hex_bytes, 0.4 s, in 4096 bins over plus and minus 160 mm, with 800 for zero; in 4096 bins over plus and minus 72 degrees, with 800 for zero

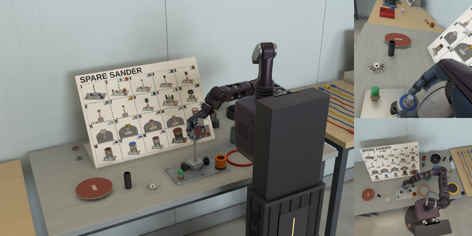R 45 797 1546, -5 89 -45, -100 -1 10, 15, tips 12 20 104, 12 56 105, 5 37 53, -9 36 47, -18 35 43. Base. Camera 952, -1 42 91, 100 4 0

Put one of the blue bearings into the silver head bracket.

69B7F9AAC800800800FE5800800800800800800800800800800800800800800800800800800
